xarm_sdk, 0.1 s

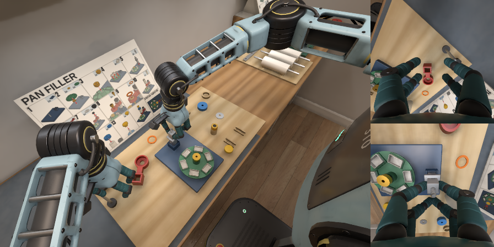R 480 27 101, 4 -1 -100, 100 1 4, 13, tips 19 -14 130, 19 15 131, -19 5 130, -19 -5 130. L 459 276 135, -1 0 -100, 78 62 -1, 43, tips 18 30 131, 19 -29 131, -19 -29 131, -19 29 131. Base. Camera 204 262 608, 43 -43 -79, -74 -67 -3
right.set_servo_cartesian([480.4, 26.9, 101.5, 177.8, 0.4, 90.5])
right.set_gripper_position(100)
right.move_thumb(18.7, -13.9, 130.4)
right.move_index(18.6, 15.5, 131.2)
right.move_middle(-18.6, 4.8, 129.9)
right.move_ring(-18.6, -4.7, 129.9)
left.set_servo_cartesian([458.9, 275.6, 134.9, -179.6, -0.2, 128.7])
left.set_gripper_position(326)
left.move_thumb(18.4, 29.6, 131.0)
left.move_index(18.6, -29.5, 130.8)
left.move_middle(-18.6, -29.4, 131.2)
left.move_ring(-18.6, 29.1, 130.8)
base.move(0.0, 0.0, 0.0)

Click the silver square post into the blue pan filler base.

right.set_servo_cartesian([480.7, 26.8, 92.3, 177.8, 0.3, 90.6])
right.set_gripper_position(0)
right.move_thumb(18.7, 9.9, 118.1)
right.move_index(18.6, -21.4, 107.3)
right.move_middle(-18.6, -25.7, 106.3)
right.move_ring(-18.6, 25.8, 106.3)
left.set_servo_cartesian([459.0, 275.5, 134.9, -179.7, -0.2, 128.7])
left.set_gripper_position(329)
left.move_thumb(18.4, 29.8, 131.1)
left.move_index(18.6, -29.8, 130.9)
left.move_middle(-18.6, -29.3, 131.2)
left.move_ring(-18.6, 29.3, 130.9)
base.move(0.0, -0.1, 0.0)
